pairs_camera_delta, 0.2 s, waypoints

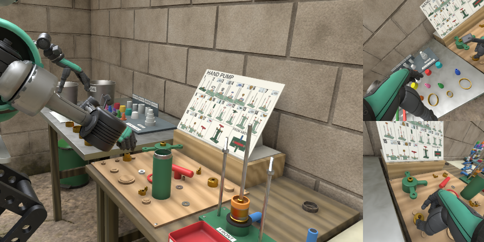R -214 104 1213, 7 79 61, 96 10 -24, 16, tips 15 25 124, 16 68 125, 6 44 75, -10 40 66, -21 39 60. L -455 -133 1308, -6 96 27, -81 11 -58, 96, tips 15 12 123, 21 -106 124, 4 -106 125, -12 -107 122, -28 -104 102. Camera 501, 6 -96 -27

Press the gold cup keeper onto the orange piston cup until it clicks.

R: position x=+0 y=+4 z=+1 thumb thumb_x=+0 thumb_y=+0 thumb_z=+0 index index_x=+0 index_y=+0 index_z=+0 middle middle_x=+0 middle_y=+0 middle_z=+0 ring ring_x=+0 ring_y=+1 ring_z=+0 little little_x=+0 little_y=+0 little_z=+0 | L: position x=+0 y=+0 z=+0 rotation rx=+0.0 ry=-0.1 rz=+0.0
